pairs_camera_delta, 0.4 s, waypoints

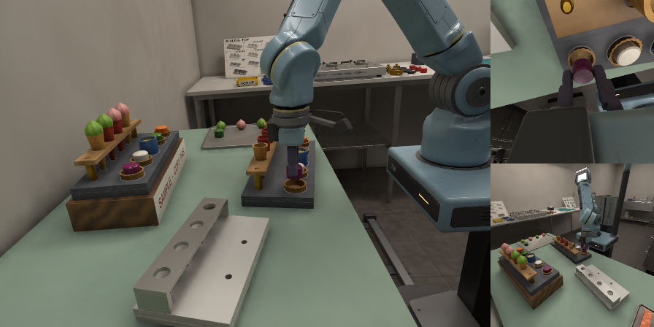R 91 9 642, 8 93 37, 20 -38 90, 29. Base. Camera 1186, -8 -93 -37

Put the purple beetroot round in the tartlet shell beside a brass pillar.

position x=+1 y=+3 z=+1 grip=-3
